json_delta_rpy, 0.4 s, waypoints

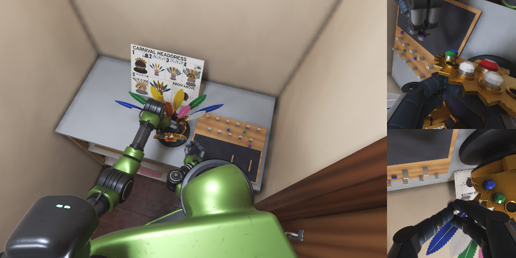R 412 -325 942, 83 -44 -34, 50 86 10, 0, tips 0 -6 144, 12 11 147, -12 3 145. L 514 -259 956, -20 -54 -82, 25 78 -57, 0, tips 0 1 139, 12 1 144, -12 1 144. Base. Camera 33 -152 2022, 39 -17 -91, -39 -92 0

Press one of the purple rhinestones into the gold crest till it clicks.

{"right": {"position": {"x": 22.2, "y": 80.0, "z": 13.6}, "rotation": {"roll": -7.7, "pitch": -20.9, "yaw": 9.2}, "thumb": {"thumb_x": 0.0, "thumb_y": 7.3, "thumb_z": -3.5}, "index": {"index_x": 0.0, "index_y": -8.9, "index_z": -3.2}, "middle": {"middle_x": 0.0, "middle_y": -2.0, "middle_z": -0.6}}, "left": {"position": {"x": 0.3, "y": -0.1, "z": -0.2}, "rotation": {"roll": 0.0, "pitch": -0.1, "yaw": -0.2}, "thumb": {"thumb_x": 0.0, "thumb_y": 8.0, "thumb_z": 3.3}, "index": {"index_x": 0.0, "index_y": -5.4, "index_z": 2.4}, "middle": {"middle_x": 0.0, "middle_y": -5.4, "middle_z": 2.4}}, "base": {"forward": 0.1, "left": 0.2, "turn_left": 0.0}}
